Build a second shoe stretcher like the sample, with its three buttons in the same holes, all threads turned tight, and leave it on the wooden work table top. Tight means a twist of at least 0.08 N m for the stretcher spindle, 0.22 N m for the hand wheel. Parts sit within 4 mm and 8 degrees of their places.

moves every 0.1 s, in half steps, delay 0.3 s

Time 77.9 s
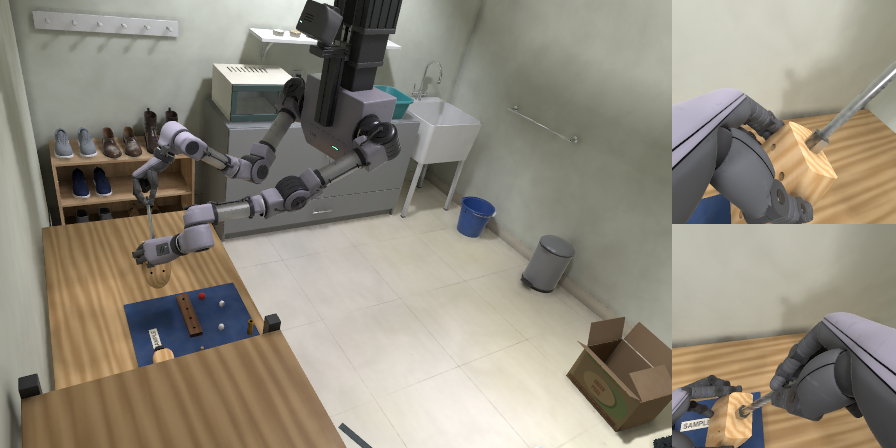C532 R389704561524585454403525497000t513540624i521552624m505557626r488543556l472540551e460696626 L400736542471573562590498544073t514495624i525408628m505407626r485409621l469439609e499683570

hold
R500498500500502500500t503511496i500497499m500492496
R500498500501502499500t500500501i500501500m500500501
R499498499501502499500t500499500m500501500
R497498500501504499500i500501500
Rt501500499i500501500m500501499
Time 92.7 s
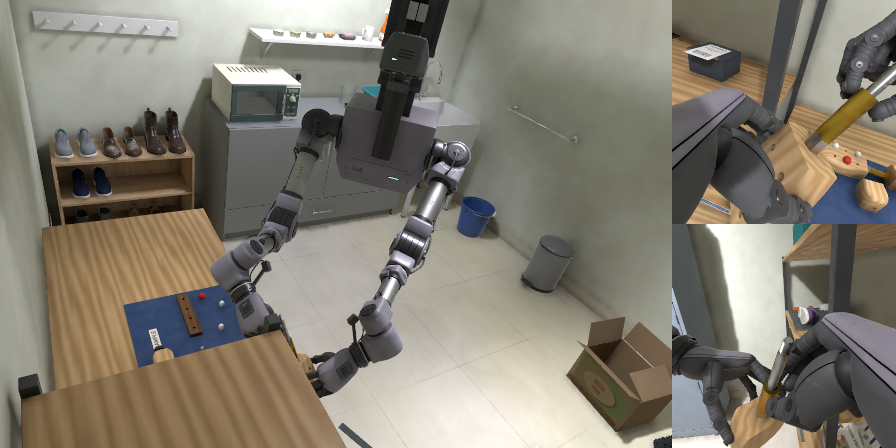C532 R503714447570570488512472405019t515529625i522564626m505563626r488543556l472540551e491700552 L522735442433567532544501590073t514495624i525408628m505407626r485409621l469439609e588688525

R434578538492486551500t500490500i501510500m500511500r500499504l500500504
R440584538492486553500t500489500i501510500m500511500r500500503
R440584538492486553500t500489500i501511500m500511500l500500502
R442582538492486551500t500489500i501511500m500511500
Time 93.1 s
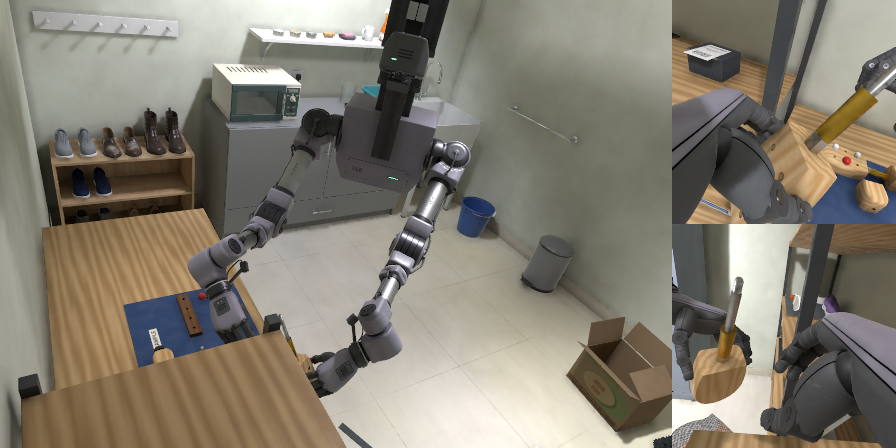C532 R485727453548587489527473408046t515516625i523577626m505577626r489540564l473537558e484700554 L522735442433567532544501590073t514495624i525408628m505407626r485409621l469439609e588688525

R441586540490486553500i501509500m500509500
R443586540490486553500
R443586540492486553500
R442588538492488551500
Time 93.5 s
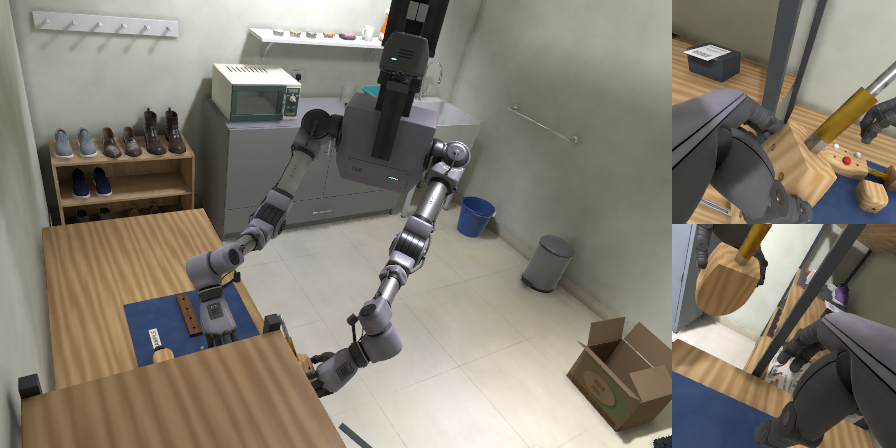C532 R470746462511598485546482413072t515503625i524590626m505590626r489540566l473537559e484707562 L522735442433567532544501590073t514495624i525408628m505407626r485409621l469439609e588688525

R448590537493488548500
R466582525496492531500
R485566509497496515500
R494538501
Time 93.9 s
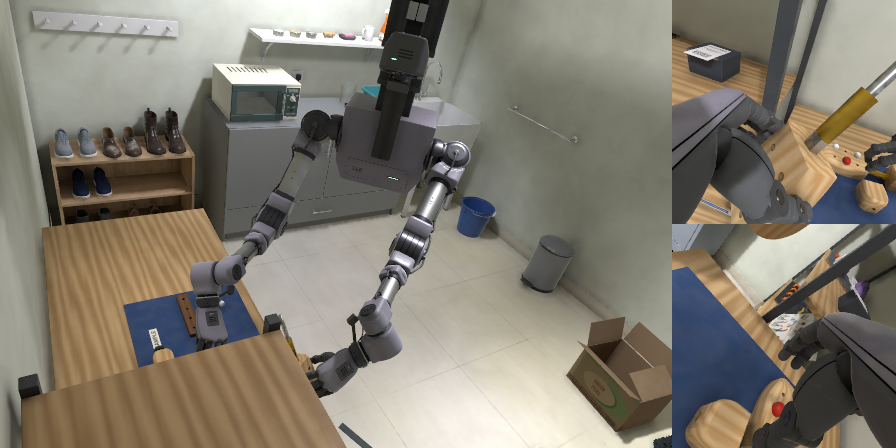C532 R457766470476595479559497419075t515502625i525592626m505592626r489540566l473537559e486713570 L522735442433567532544501590073t514495624i525408628m505407626r485409621l469439609e588688524

R500512498
hold
hold
hold
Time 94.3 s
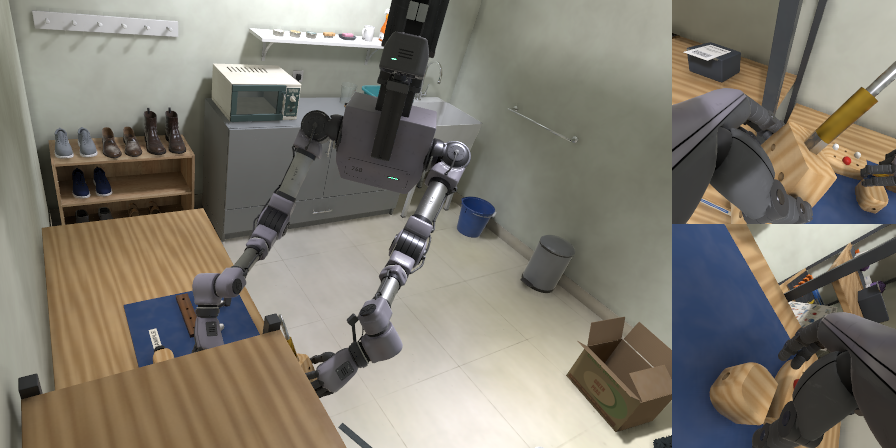C532 R454775472470593477561500421076t515502625i525592626m505592626r489540566l473537559e487713571 L522735442433567532544501590073t514495624i525408628m505407626r485409621l469439609e588688525

hold
R502528500
R504558499
R504566501
R502556500500502500500
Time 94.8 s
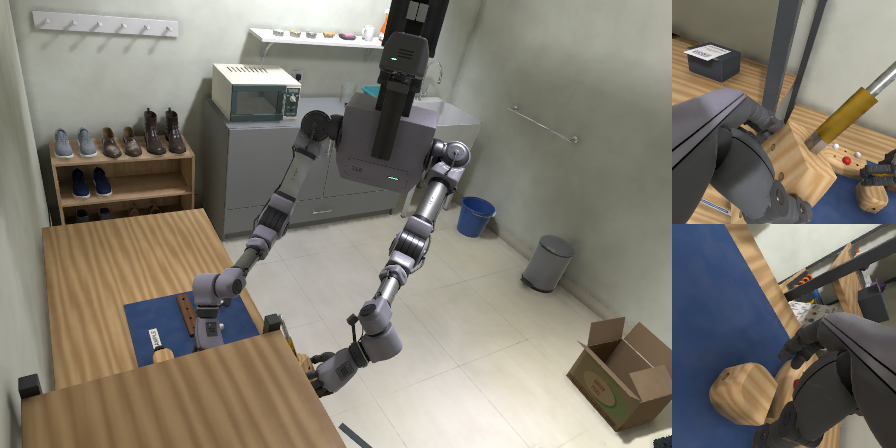C532 R454777471470593477561500420076t515502625i525592626m505592626r489540566l473537559e487713570 L522735442433567532544501590073t514495624i525408628m505407626r485409621l469439609e588688525

R502534500
hold
R500500500
hold
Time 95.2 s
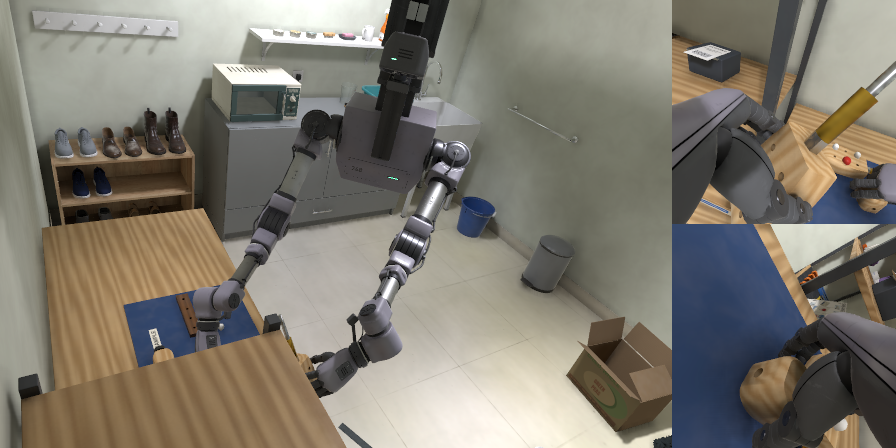C532 R455789471470593478560500420076t515502625i525592626m505592626r489540566l473537559e488710565 L522735442433567532544501590073t514495624i525408628m505407626r485409621l469439609e588688525

Rt500499500m500499500
Rt500502500i500497500m500495500
hold
Rm500495500
Rt500503500i500497500m500495500
Rm500495500
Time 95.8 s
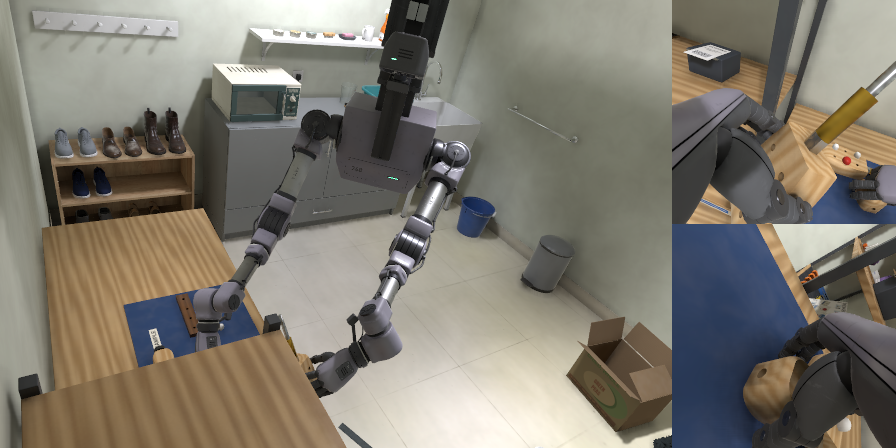C532 R455789472470593478560500420072t515503625i524590626m505589626r489540566l473537559e488710565 L522735442433567532544501590073t514495624i525408628m505407626r485409621l469439609e588688525

Ri500497500m500495500
Rt500503500i500497500m500495500
Ri500497500m500495500
Rt500503500i500497500m500494500
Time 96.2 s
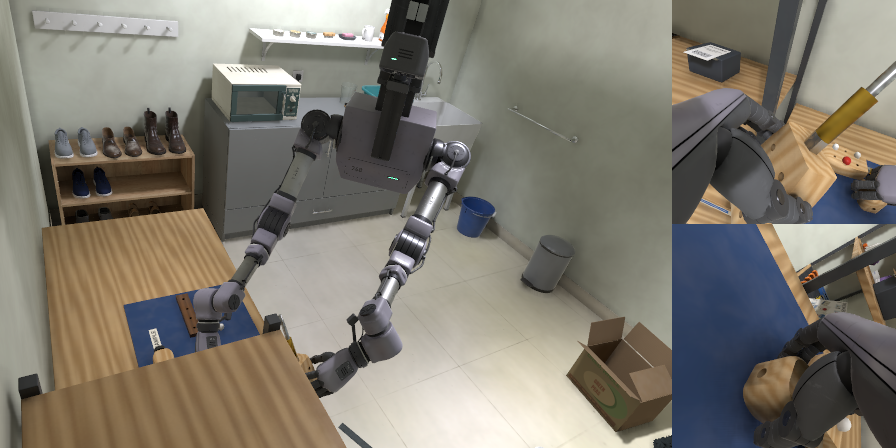C532 R455789472470593478560500420065t515505625i524587626m505583626r489540566l473537559e488710565 L522735442433567532544501590073t514495624i525408628m505407626r485409621l469439609e588688525

Rt500503500i500497500m500494500
Ri500496500m500494500
Rt500498499m500500499
Ri500496499
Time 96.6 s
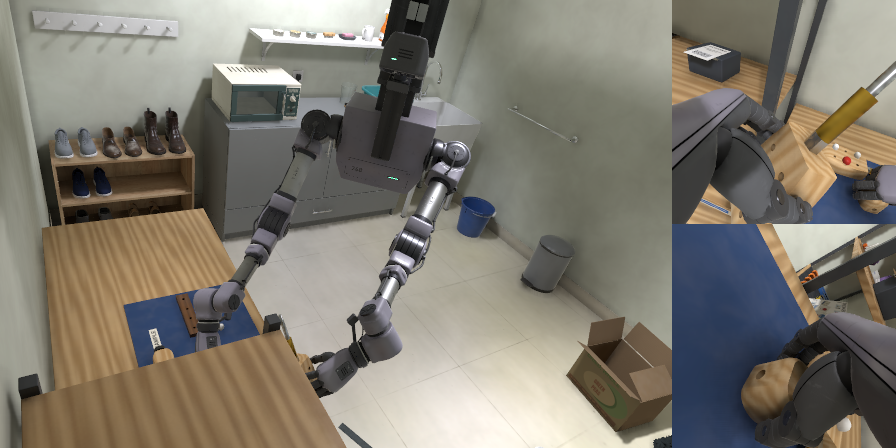C532 R455789472470593478560500420057t515508625i524584626m505577626r489540566l473537559e488710565 L522735442433567532544501590073t514495624i525408628m505407626r485409621l469439609e588688525

Rt500499500i500495500
Ri500495500
Ri500495500
Ri499495500
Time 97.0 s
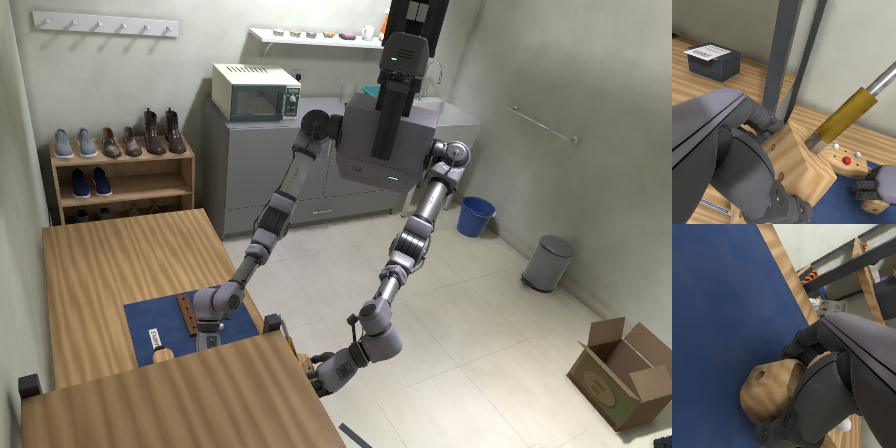C532 R455789472470593478560500420057t515506624i523579625m505577625r489540566l473537559e488710565 L522735442433567532544501590073t514495624i525408628m505407626r485409621l469439609e588688525

Rt500504500i500498500m500499500
Rt500512499i500496499m500496499r500500498l500500498
Rt501519499i500493499m500493499r500500497
Rt501518498i499491498m500493498l500500497
Rt501519498i499488498m500491498r500500497
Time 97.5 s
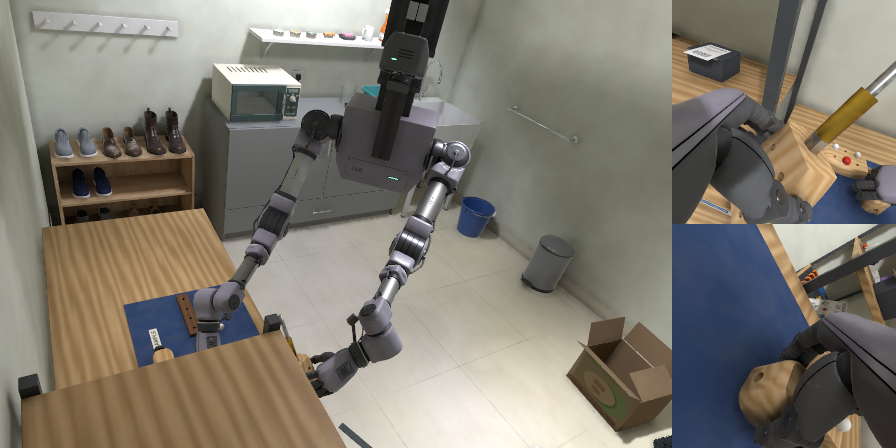C532 R455789472470593478560500420054t515507624i523576626m505576625r489540566l473537559e488710565 L522735442433567532544501590073t514495624i525408628m505407626r485409621l469439609e588688525

Rr500500497l500500498
R500492498i499488498l500500498
R500460498r500500497l500500498
R502424498501500494500
R511400492504504477500r500501497l500501498
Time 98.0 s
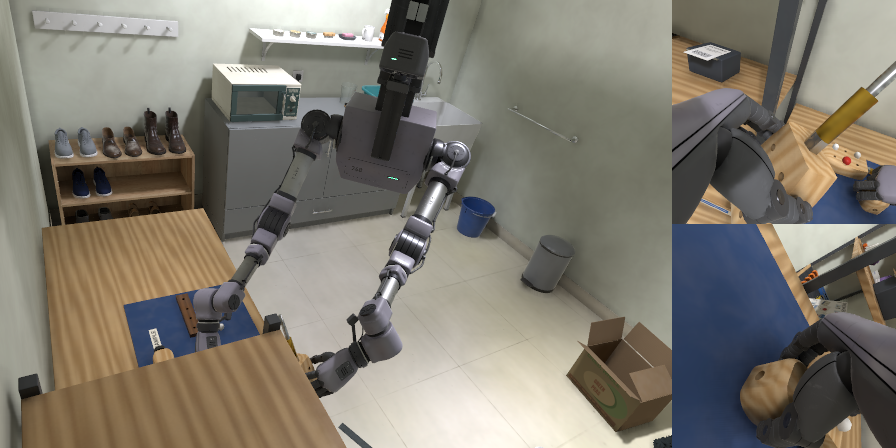C532 R455789472470593478560500420051t515509624i523575625m505575625r489540561l473537556e488710565 L522735442433567532544501590073t514495624i525408628m505407626r485409621l469439609e588688525

R520394486506510458500
R527398480508512447500
R529402482509512443500t502519498r500501499l500501498
R529406482509512441500
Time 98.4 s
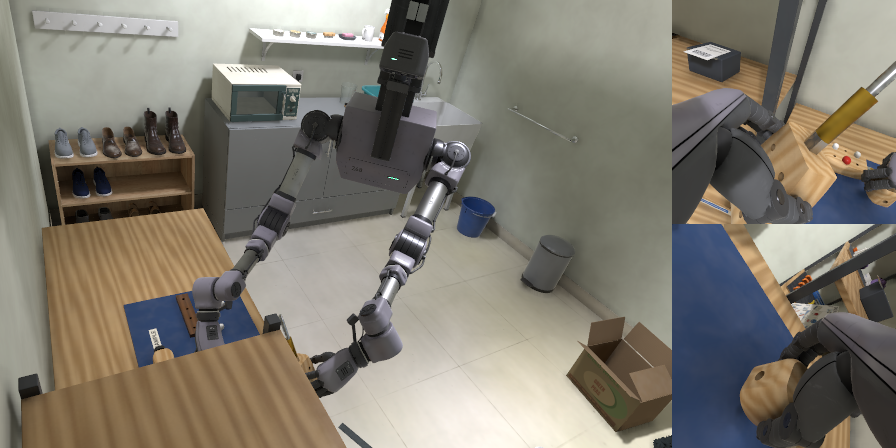C532 R458772471481596480558495418051t515509624i523575625m505575625r488541558l473538553e485712569 L522735442433567533544501590073t514495624i525408628m505407626r485409621l469439609e588688525

R529408482509514441500
R531408480510514439500
R531410482510512439500r500501499l500501499
R531408482508512439500
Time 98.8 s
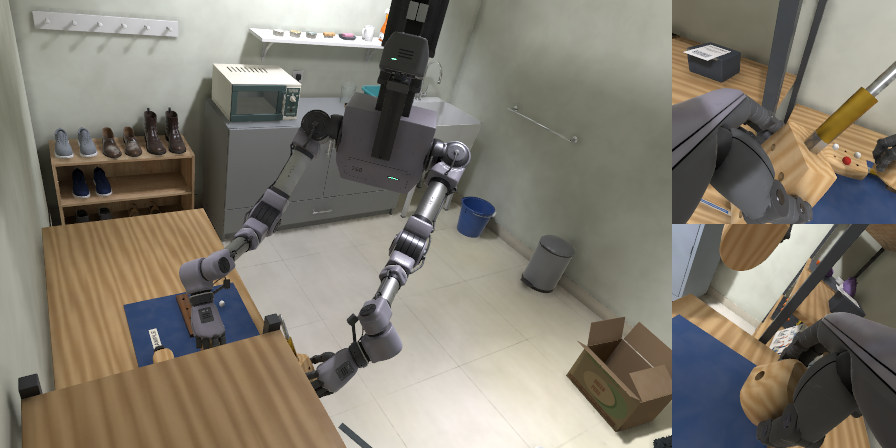C532 R466751467520597486543478413051t515509624i523575625m505575625r488542557l473539551e477706566 L522735442433567532544501590073t514495624i525408628m505407626r485409621l469439609e588688525

R531414484509514441500
R531414484509514443500
R531416484509512443500
R532416486509512441500
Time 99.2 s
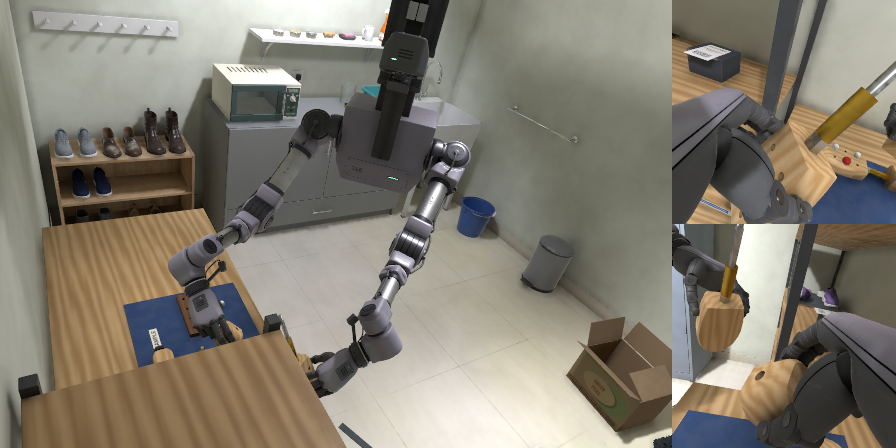C532 R474731464560579489522470407051t515509624i523575625m505575625r488543556l472540550e472702564 L522735442433567532544501590073t514495624i525408628m505407626r485409621l469439609e588688525

R534416485509514441500
R536416485509514441500
R538416484509514441500
R536418487509512443500
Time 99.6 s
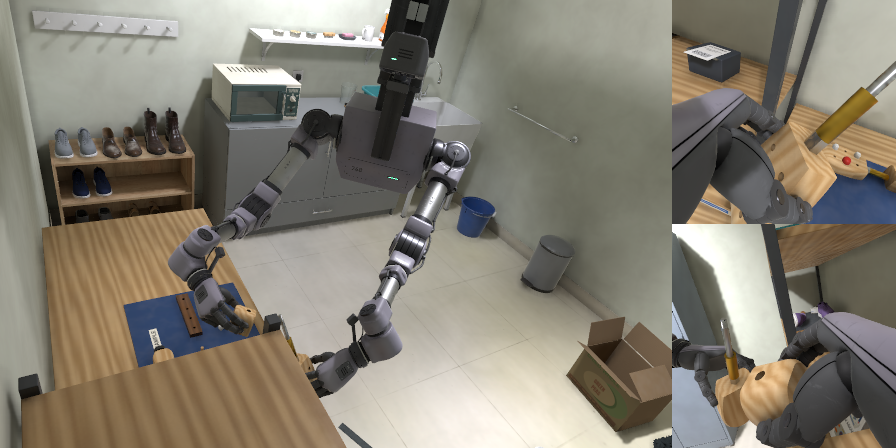C532 R482711460587548486500472404051t515509624i523575625m505575625r488543556l472540550e471702565 L522735442433567532544501590073t514495624i525408628m505407626r485409621l469439609e588688525

R540424486507512444500
R540462484506510458500
R536500485505506473500
R520508490501504485500
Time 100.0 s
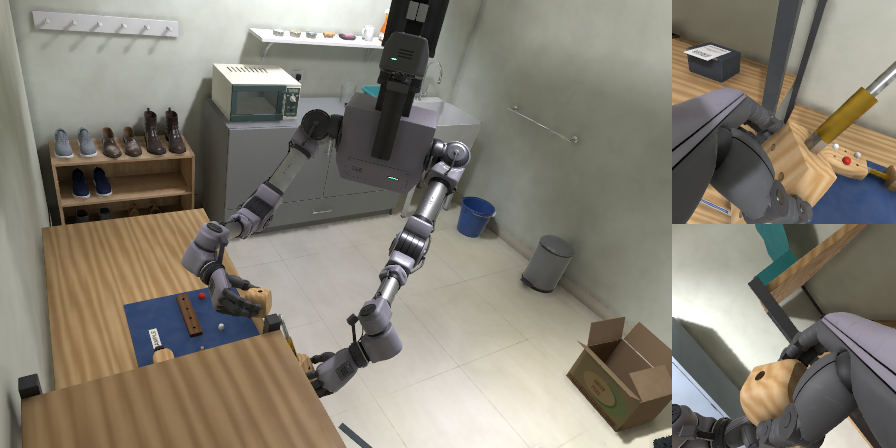C532 R491691457597508479480483403051t515509624i523575625m505575625r488543556l472540550e475707568 L522735442433567532544501590073t514495624i525408628m505407626r485409621l469439609e588688525

hold
R500500500
hold
hold
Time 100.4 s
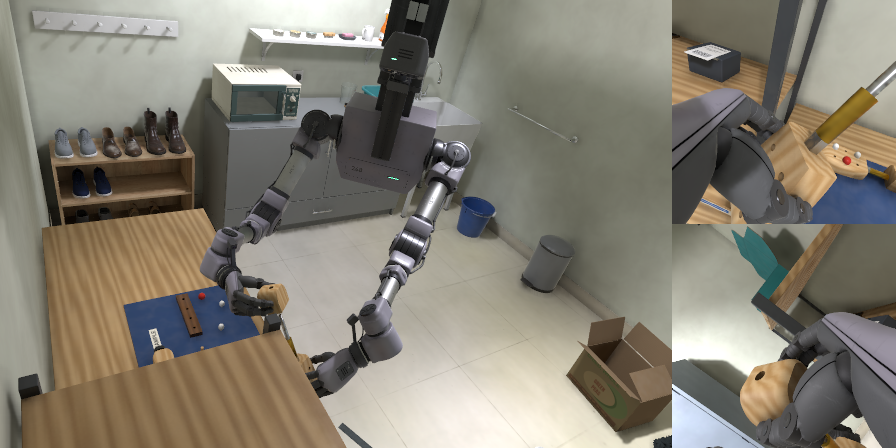C532 R497689454596491474473490404051t515509624i523575625m505575625r488543556l472540550e480709568 L522735442433567532544501590073t514495624i525408628m505407626r485409621l469439609e588688525

hold
R499500496
R501504494500500502500
R503506493
